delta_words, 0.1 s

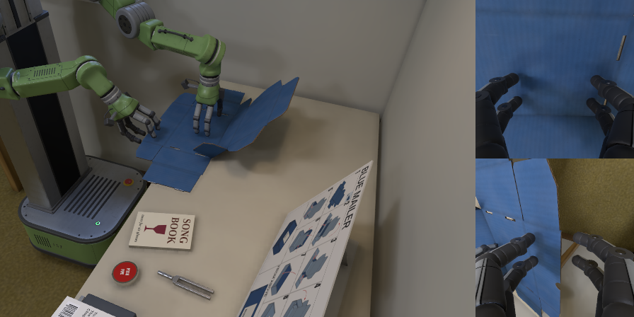R -241 791 980, 58 81 -4, -78 57 24, 50, tips 19 -33 147, 18 33 147, -18 33 146, -18 -33 147. L -49 775 1040, -1 100 1, 29 -1 96, 96, tips 18 56 146, 18 -56 146, -18 -56 147, -18 56 147. Base. Camera 802, 4 67 74, 100 -6 0

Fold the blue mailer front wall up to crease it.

R right 1 up 1 near 1 tipaway 0 close 1i500500500m500500500r500500500 L down 18 tipright 1i500500500m500500500r500500500 B500500500
